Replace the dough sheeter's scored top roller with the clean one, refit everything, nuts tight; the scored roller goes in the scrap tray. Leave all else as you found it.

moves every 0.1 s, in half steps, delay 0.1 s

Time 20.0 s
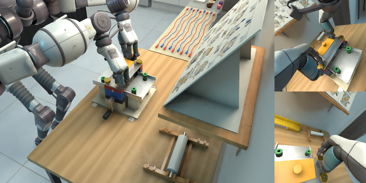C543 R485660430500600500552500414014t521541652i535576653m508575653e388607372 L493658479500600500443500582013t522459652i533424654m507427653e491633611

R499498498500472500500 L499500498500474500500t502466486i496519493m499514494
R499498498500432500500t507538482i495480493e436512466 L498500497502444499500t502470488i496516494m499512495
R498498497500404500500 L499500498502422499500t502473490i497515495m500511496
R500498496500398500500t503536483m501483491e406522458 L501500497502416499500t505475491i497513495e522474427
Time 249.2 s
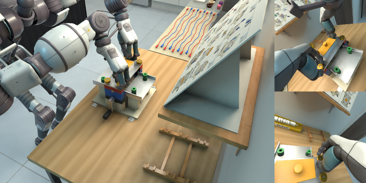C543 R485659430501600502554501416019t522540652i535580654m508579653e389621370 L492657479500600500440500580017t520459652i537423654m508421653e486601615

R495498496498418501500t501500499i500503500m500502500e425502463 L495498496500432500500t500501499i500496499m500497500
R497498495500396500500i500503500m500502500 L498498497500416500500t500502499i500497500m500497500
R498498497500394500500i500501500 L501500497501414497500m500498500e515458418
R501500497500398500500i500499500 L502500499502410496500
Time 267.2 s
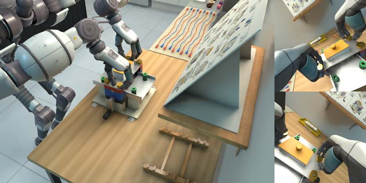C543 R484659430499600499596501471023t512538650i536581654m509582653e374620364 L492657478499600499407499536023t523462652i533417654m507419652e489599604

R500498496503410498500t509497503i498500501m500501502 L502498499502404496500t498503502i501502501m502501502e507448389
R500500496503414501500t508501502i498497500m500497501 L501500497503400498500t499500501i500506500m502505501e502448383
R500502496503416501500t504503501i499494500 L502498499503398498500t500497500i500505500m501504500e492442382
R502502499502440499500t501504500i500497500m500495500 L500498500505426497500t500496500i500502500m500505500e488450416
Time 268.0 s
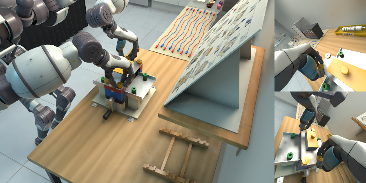C543 R484659429500600500588500548020t521539653i534580654m509580654e366627360 L492658478499600500413499451021t522462653i534421655m509421655e490584574

R500500500500510500500t505532486i497480493m499482492 L500498500500510500500t504462484i497520493m499519491
R500500500500526500500t505531487i497483494m499484493 L501498502500532500500t503468487i498517494m499515493e498498532
R500500500500552500500t506534486i497482494m499484493 L500498500500564500500t503464484i497519493m499516492e503518568
R500500500500574500500t508538482i496480492m499481491e508504502 L501498502498590501500t504460481i497521492m499518491
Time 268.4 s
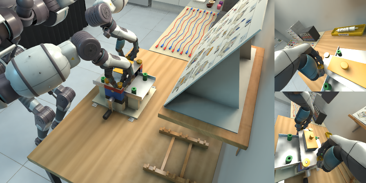C543 R484659429500600500592500540015t519541652i535576654m509577654e365627360 L492658478500600500408500460016t523460652i534422654m508424654e490584577

R500500500500588500500t510540481i496480492m499479490e538544513 L501500502499600503500t503458479i496524490m500519490
R501500497500580500500t513537483i496483493m498479490e550562517 L502500499498586501500i496525490m500517491
R500500496499548498500t517533487i496486495m497479491 L501498497498548501500t501460480i496526490m500515492
R500498496t520529489i496489496m497482493 Lm500514493
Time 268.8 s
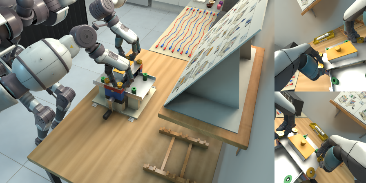C543 R484659430500600501599500488013t510543651i535573653m510580654e370633362 L492658479500600501402500521013t527458652i534421654m508428652e489590596

R499498498498502501500t519525491m500488495 L500498496498502501500
R500500500t518521493i496488496m500491496 Lt496462481m500512494
Rt518519494i496488496m500492497 Lt495464483i496524491m500511495
Rt518518494i496489496m500493497 Lt495465484i496523491
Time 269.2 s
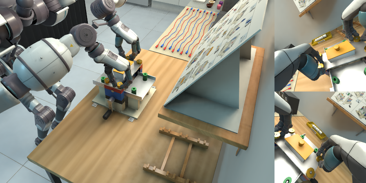C543 R484659429500600500598500481014t514542652i535577655m508575653e372634362 L492658479500600500404500527012t528457651i535421654m507428652e489592599

Rt510511497i498493498m500496498 Lt496480493i498513496m501506497
R501500502501498502500t500502500i500499500m500499500 L501498495500498500500t500498500i500501500m500501500
Rt499500500i501500500m500501500 Lt500501500i500499500m500499500
R499500503500498500500 L499498494500496500500
Rt510510499i497494498m500497499 Lt494487497i498507498m502502499
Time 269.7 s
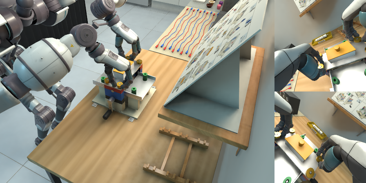C543 R484659429500600500598500482016t512540652i536578655m508576654e372634362 L492657479500600500404500526016t528461652i535420655m507427653e489592599

R500502500500502500500t511522494i496487496m500490496 L498500497498502501500t497470490i497516495m501511496
R500500500500506500500t512535486i496480493m499484493 L498500497498506501500t501456480i496523492m500519491
R501500502500508500500t512538484i496478492m499483492 L498500497500508500500t502455477i496523491m499521489
R501500502500508500500t512535486i496480493m499485493 L500500496500508500500t502457479m499520490
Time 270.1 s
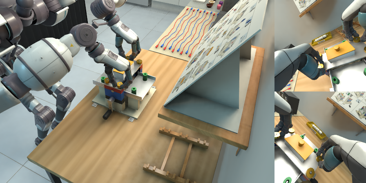C543 R484659429500600500598500480012t513543651i535576655m508574653e372634362 L492657479500600500404500528013t527458653i534422654m508427653e489592599

R499500503501508502500t513531488i496482494m500487494 L500500496500510500500t501459480i496521492m500518491
R499502503500510500500t515524492i496485495m500490496 L501500497498508501500t500462483i497520493m501516492
R501502502500510500500t514517495i496487496m500492497 L501500497498508501500t500466485i497518494m502514493
R499502503500524500500t514512498i496490497m500494498 L501500497499518503500t499469487i497516494m501512494
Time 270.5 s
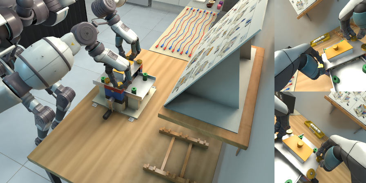C543 R484659429500600500597500474009t510546650i536577655m509574654e373634363 L492657479500600500406500534012t528457653i534422654m506428653e489593601

R500504504501554502500t514507499i497492497m500496498 L500500496501542502500t498473489i497515495m501511495
R500504504500584500500t515503501i497494498m500498499 L500502496499564503500t496475490i498514495m501510495e489528557
R501504506500602500500t512502501i498495498m500499499e592484543 L498502497498580501500t495476491m501509496
R502502508500596500500 L497500495497578502500t494474490
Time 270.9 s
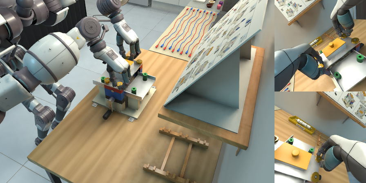C543 R484659429500600501583501445009t510546650i534577655m509574653e380633366 L492657479500600501417499556012t530458652i533421654m507429652e488597608

R504504507498560501500t510505499i499494498 L496500493497550502500t494472489i498517495m500510496
Rt509511497i499493498m500496498 Lt491470487i497520493m500510495
R500502500498504501500t511517496i498491498m499492497 Lt489470488m500507496
R500502500t511522493i497488497m499489496 Lt488471488i498519494
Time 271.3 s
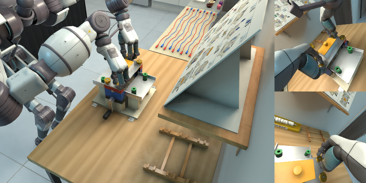C543 R484659430500600501552500414013t511543651i535577655m509576654e392632372 L493657479501600500441500581010t535456652i533420655m507432652e486601616

Rt511522493i497488496 Lt495475491i499518495m501506497
Rt505509498i499495498m500496498e500490500 Lt494488496i499508498m501503498
R500502500500498500500t501499500i500501500m500501500e496480498 Lt499500500i499500500m500499500
R500490500t501498500e493464495 L492500493501500502500t499500500i499499500
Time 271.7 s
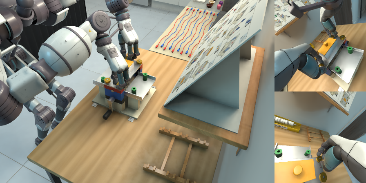C543 R484659430500600500552500414012t510544651i535577655m509576654e392631372 L493657479500600500441500581011t535457652i533419655m507432652e486601616

R500476500500498500500t502500500e494450497 L492500493501496502500t499500500m500499500
R499456498500498500500t502500501e493434500 L492500493500472500500t499501500i500499500m500498500
R496448498t502497501i500501500m501501500e487430498 L492498493500440500500t499501499i500498499m500497500
R486450487500494500500t506493501i500504499m501506500e469428490 L492498493502416499500t499504499i500495499m500494500
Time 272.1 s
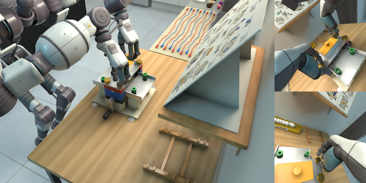C543 R485653430500600500553500415015t511542652i534578655m509576654e391622372 L493658479500600500432500573015t535459653i533418655m506430652e486601615

R478464478502486499500t507490501i500507499m500510500e450442483 L493498492502406499500i500497500m500495500e517452407
R463468464502478499500t507488501i499510500m500512501e426464469 L496500493502398499500t500502500i500499500e515446387
R451462452500472500500t504488501i499511501m500512501e408482461 L499498494502388499500t490503501i501499500m502495501e513448367
R439456443500466500500t503488500i499511500m500511500e392496457 L498500497503380498500t487500502i501502500m503495502
